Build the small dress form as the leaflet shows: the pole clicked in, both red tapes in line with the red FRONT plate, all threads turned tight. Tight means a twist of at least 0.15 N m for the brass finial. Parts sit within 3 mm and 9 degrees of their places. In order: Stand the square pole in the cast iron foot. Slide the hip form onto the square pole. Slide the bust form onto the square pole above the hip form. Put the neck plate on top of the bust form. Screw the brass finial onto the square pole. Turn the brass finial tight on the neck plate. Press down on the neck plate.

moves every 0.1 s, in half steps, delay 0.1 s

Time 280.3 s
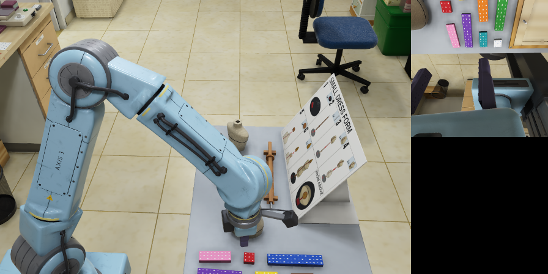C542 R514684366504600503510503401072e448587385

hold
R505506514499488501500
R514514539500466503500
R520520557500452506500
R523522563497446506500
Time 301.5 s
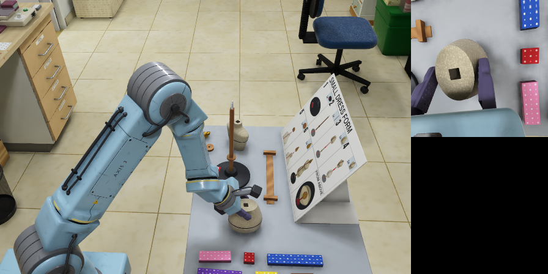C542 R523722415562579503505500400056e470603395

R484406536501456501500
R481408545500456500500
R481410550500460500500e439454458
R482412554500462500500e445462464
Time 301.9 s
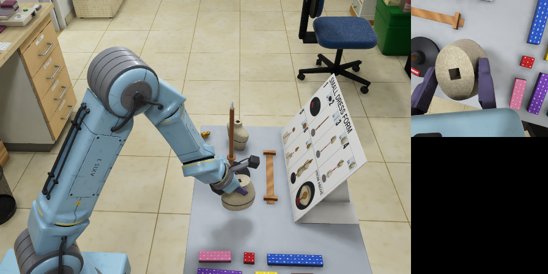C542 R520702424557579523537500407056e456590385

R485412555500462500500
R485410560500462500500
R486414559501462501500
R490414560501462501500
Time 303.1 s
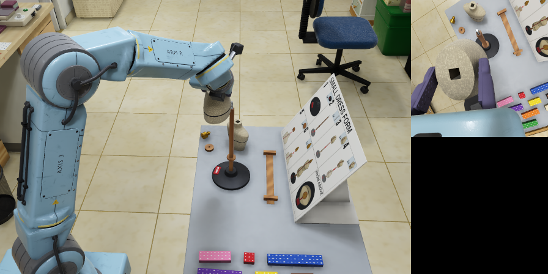C542 R510648460519579558595500469056e440583381

R500498503
hold
hold
R522500518501500501500
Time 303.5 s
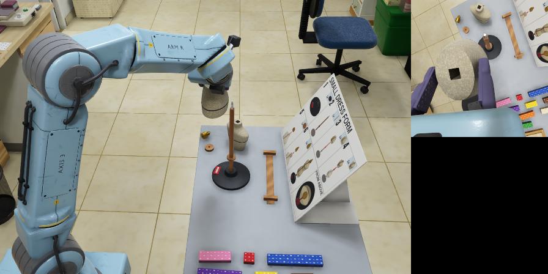C542 R509648461518579559596500471056e440583381

R544500536
R556506546
R555506548501500499500
R537506531e539524521
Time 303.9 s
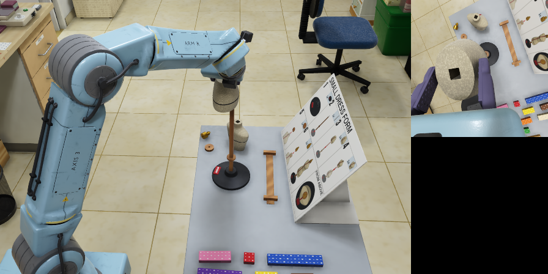C542 R520648470517579559596500471056e450589390

R516510512
R504526502
R500546503
R500544500
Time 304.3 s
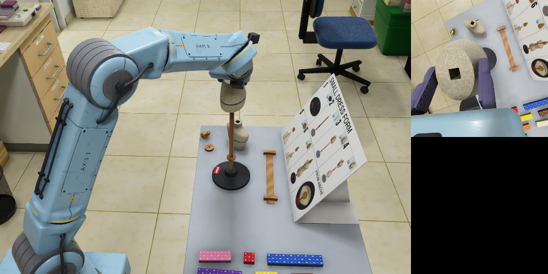C542 R522655472518579559596500471056e454591391

R500526497
R499512499
hold
hold
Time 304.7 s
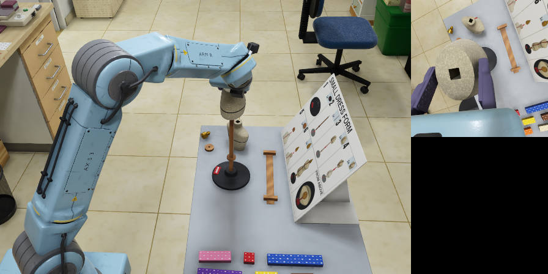C542 R522658472518579559596500471056e455592391

hold
R500534500
R500568500
R500584500
R499586499
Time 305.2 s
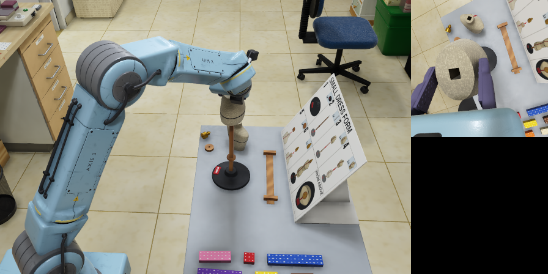C542 R522668472518579559596500471056e459594393

R499588499501498501500
R500588500
R500584500
R499584499e555538495
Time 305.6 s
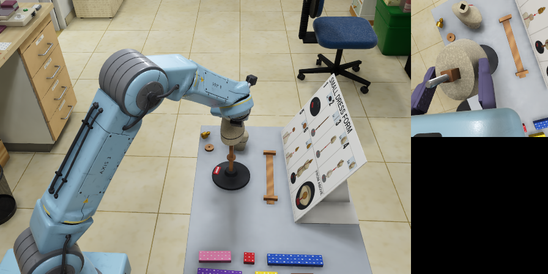C542 R522688472517578560596501472056e468601394

R499578499e556540492
R499568499e550538492
R499546499500498500500e534528493
R499528499e523520495
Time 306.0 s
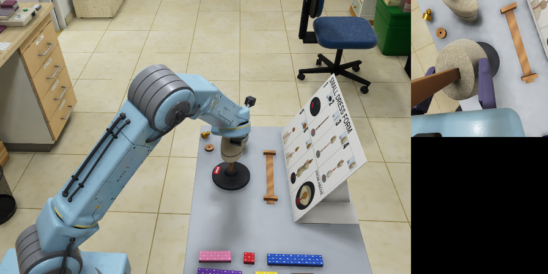C542 R522705472517578560596500472056e479609393

R499512499e511510498
R499504499
hold
hold
R499502499500500500515
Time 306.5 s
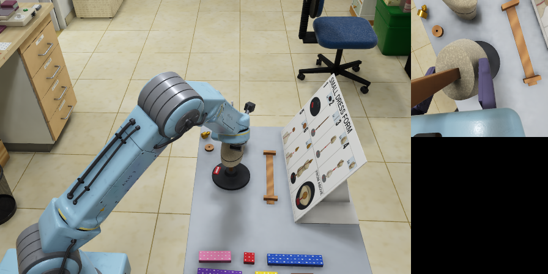C542 R522706472517578560596500473056e480610392

hold
hold
hold
R499492493
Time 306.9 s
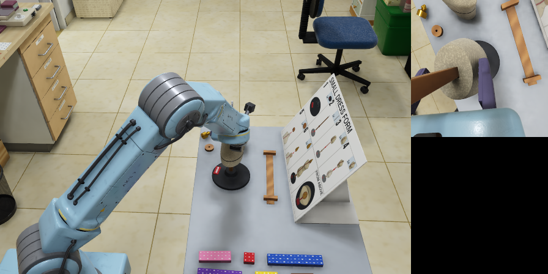C542 R522706472517578560596500472072e480610392

R497478476
R495458456
R490448439
R477442434500510500500
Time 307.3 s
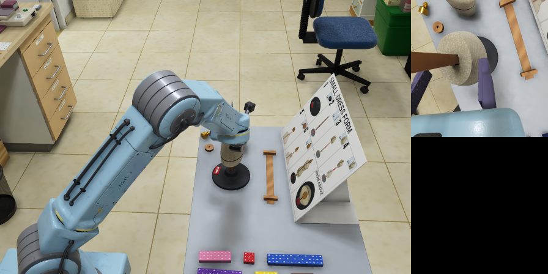C542 R521700465517578560596500473072e476603385

R466434436504526499500
R456438464506542497500
R448448502506552497500
R442466543506554495500
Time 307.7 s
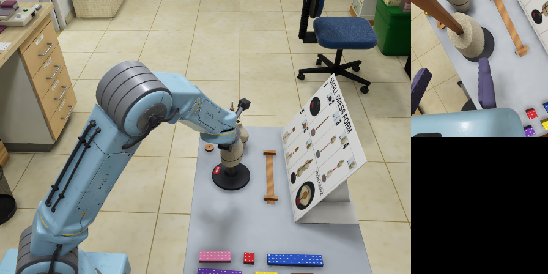C542 R514686454532576557587501450071e462591377

R450486570506552495500e462496565
R468504586506550495500e481516588
R482514595503544494500e503534595
R497526595503540494500e514550601
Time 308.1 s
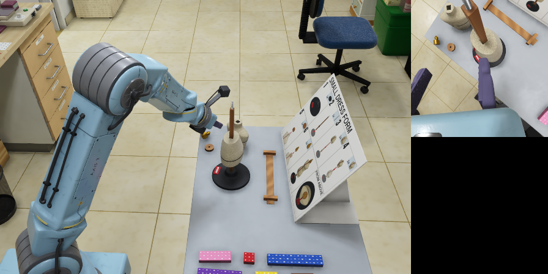C542 R504684470554572543562501421072e458594393

R510534594503538494500e517562604
R520542590502536493500e516572603
R532548585502534493500e514584601
R541554577502532493500e513590594
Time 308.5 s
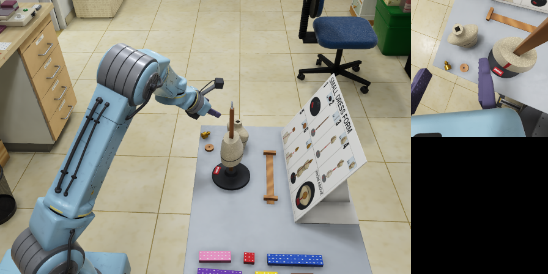C542 R507692490567569527536500407072e461609415

R550558566500532494500
R550560552500530494500
R544554533503526494500
R532536517502518496500
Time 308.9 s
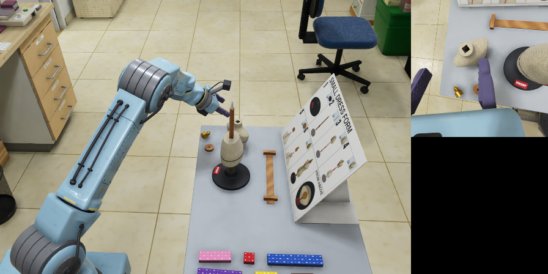C542 R517704503574566510513500401072e463629432

R515516505
R504504502
hold
hold
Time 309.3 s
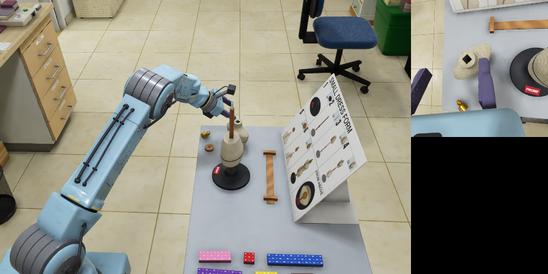C542 R520707504576565506508500400072e463632434

hold
R520526506500498500474
R535552511
R529558511500498500500
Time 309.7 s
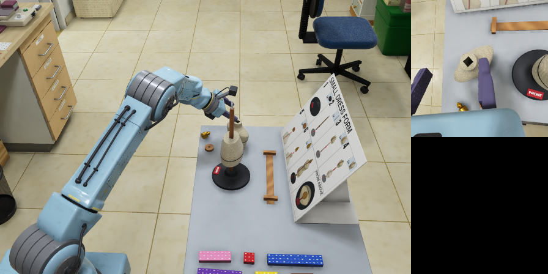C542 R524713505575565506508500400062e465637435

R512542510
R503522506
hold
hold
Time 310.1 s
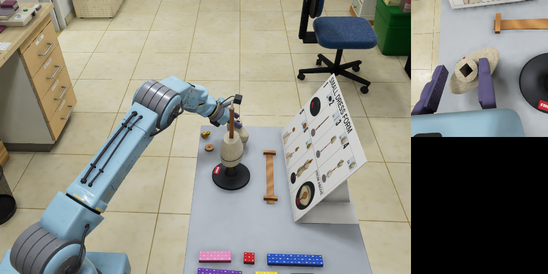C542 R525719507576565507509500400046e466642437

hold
R500502500500500500460
R500500500500500500460
R500500500500500500460
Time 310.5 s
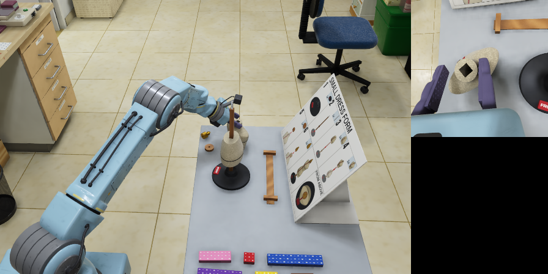C542 R525719507576565507509500400031e466642437

R500500500500500500464
hold
hold
R500496500500498500500
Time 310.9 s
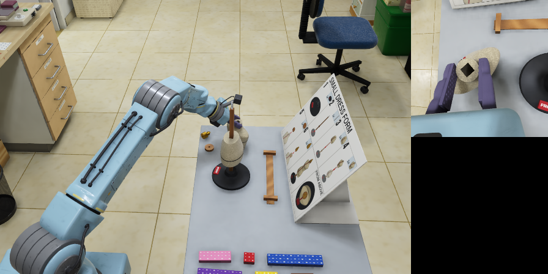C542 R525719507576565507509500400030e466642437

R497480500500488500500e509478483
R494462500500476500500
R488450492500460500500
R478448488500448500500
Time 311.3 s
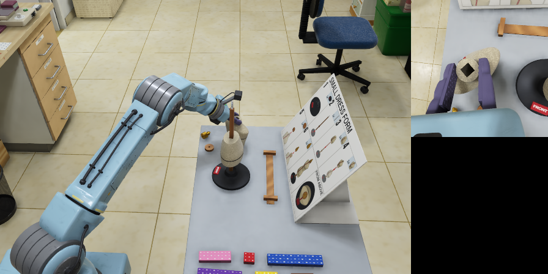C542 R524712506573565521527500404030e468633431

R468446480501444499500
R464444476501444501500e516422420
R463440472500444503500e518430413
R463434466500442500500
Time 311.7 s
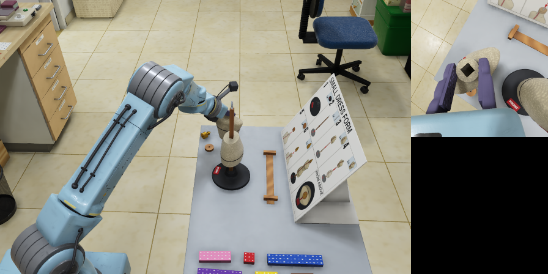C542 R517700501558565549565500424030e471616414

R462430464500442500500
R465430465501444501500
R469428463501444501500
R472424463500442500500
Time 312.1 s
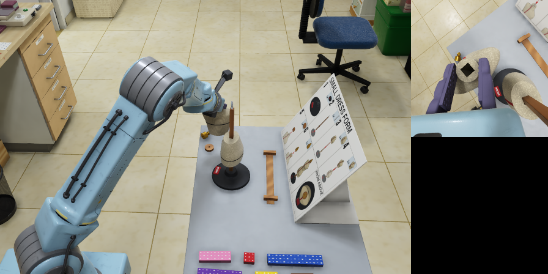C542 R508684493532565569591500458030e471604395

R473420465500442500500
R477418466500442500500
R483418467501442501500
R487416465501442501500
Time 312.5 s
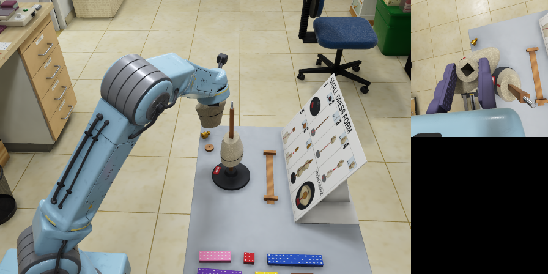C542 R503665484495565576600500506030e467596384

R490414466500442500500
R491418470500444500500
R494418470501444501500
R494420470501446501500
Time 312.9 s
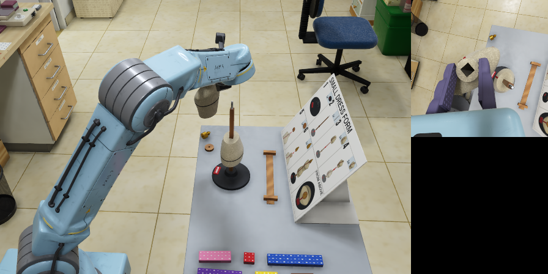C542 R501649478468565569591500542030e469596379

R494434476500454500500e534526499
R495448483500462500500e532526503
R500472489501478501500
R500490497
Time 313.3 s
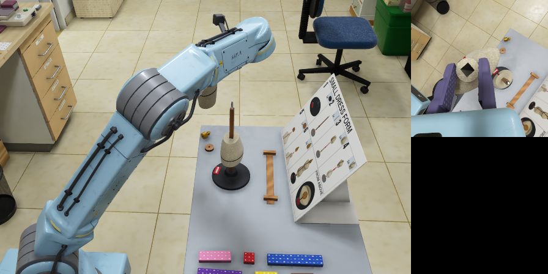C542 R500638473450565557576501565030e475601380

hold
hold
R529500505501498499500
R558500509
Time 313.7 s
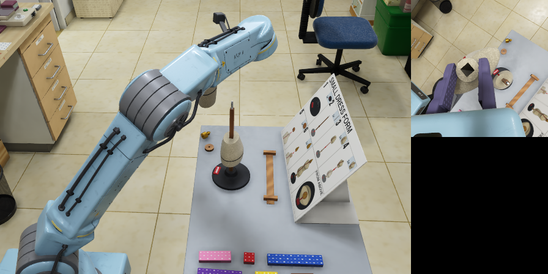C542 R502637474450565557575500566030e477602381

R576504515500496500500
R573504514
R551506511500500497500
R522510504
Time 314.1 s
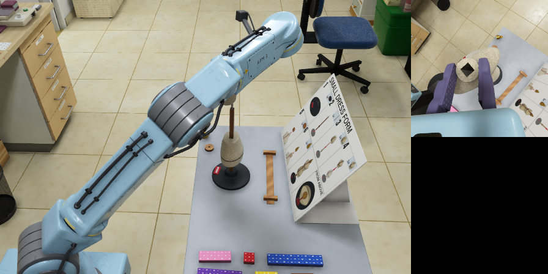C542 R516639476449565556574500567030e486615389

R503526500
R501548501
R500544500
R499526499
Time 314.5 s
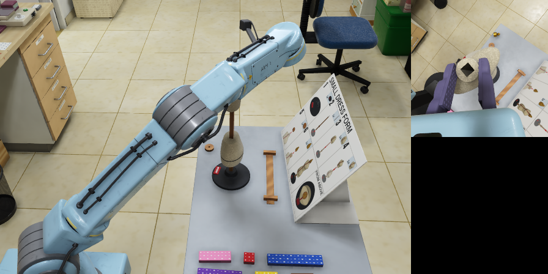C542 R517647477450566556574499567030e487615388

R500512497
hold
R500500500
hold
R500504500
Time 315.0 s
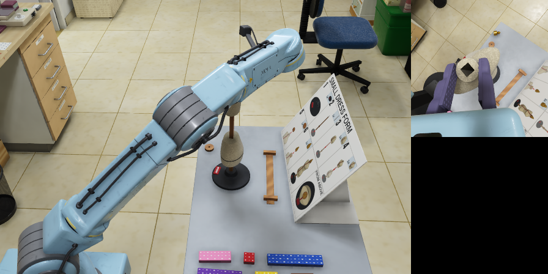C542 R517648476450566556574499567030e487615388

R500532500e510510493
R500562500e514514492
R500580500e516514494
R500578500
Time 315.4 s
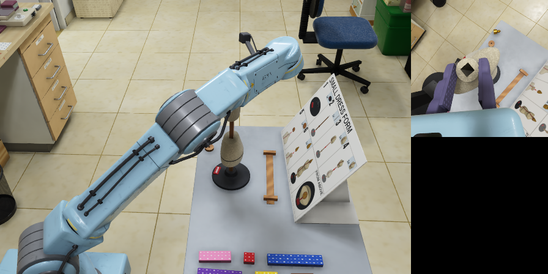C542 R517658476450565556574499567030e489617387

R500572500
R500562500
R500542500500502500500
R500526500
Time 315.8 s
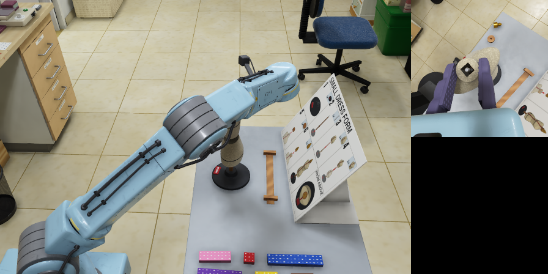C542 R517673476450566556574499567030e491620387

R500512500
hold
hold
R500500500500500500519
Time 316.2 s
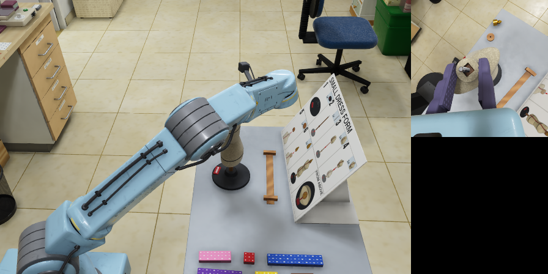C542 R517675476450566557575499567030e492621387

hold
hold
hold
hold
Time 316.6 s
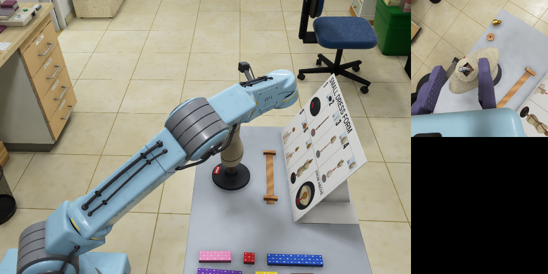C542 R517675476450566557575499567050e492621387

hold
R503498497
R515484489
R529468481500502500500
R536458477500520500500
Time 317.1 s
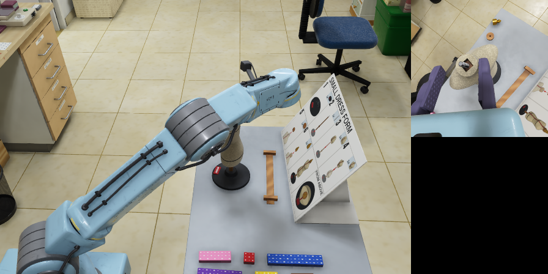C542 R521670474452566558576499565049e492621386

R535458479497540500500
R522462491494550497500e457440471
R510472507492556497500
R490486525489558497500
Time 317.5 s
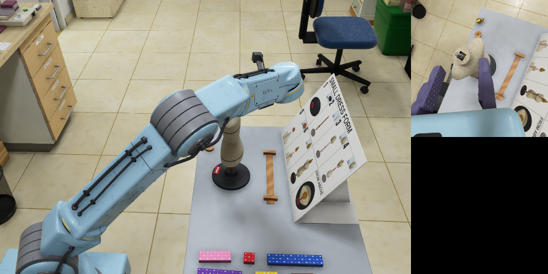C542 R525663473478569569595500530049e483609381

R474498540486558497500
R460516551486554497500
R447532557487552498500
R438546554489546500500
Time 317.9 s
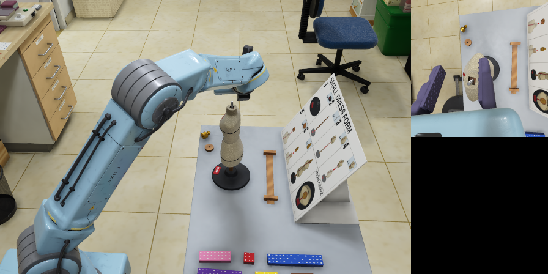C542 R516668484506576565600500490050e467599391

R437558550493540501500
R437570544497534500500
R439580537501530499500e451508564
R448588529503526497500
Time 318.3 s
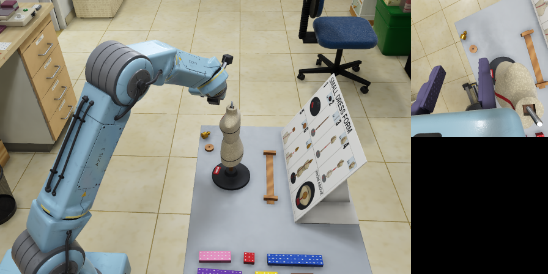C542 R504681492521577561595500468050e455598405

R455592522503524497500
R463598515506526497500
R468598510509524495500
R480602508509524495500
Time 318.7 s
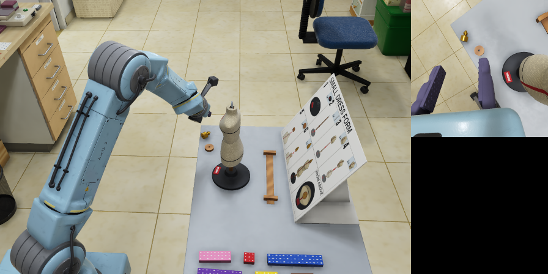C542 R496702496534573559587499450050e458606413

R490604507509526495500
R500604511510530493500e526576561
R509598513507530493500e511580568
R516584515504528496500
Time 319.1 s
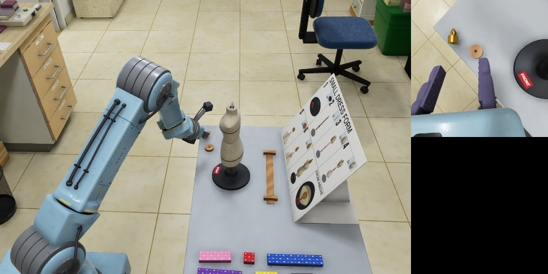C542 R496725498550568554574500433050e464622426

R521562516503526497500
R512536510501516499500
hold
hold
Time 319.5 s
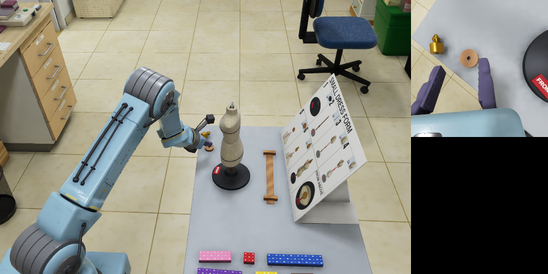C542 R498733500557567549565500424050e464630432

hold
R512526516500500500496
R523550528
R516554526
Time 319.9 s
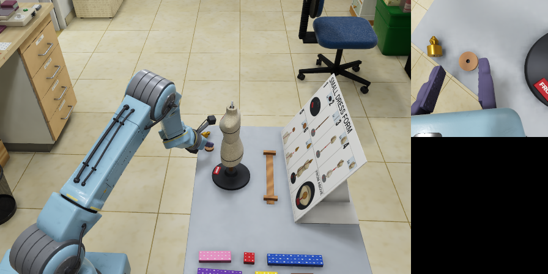C542 R501739504557567548565500424045e465636435

R502540514
R498522507
R500508503
hold
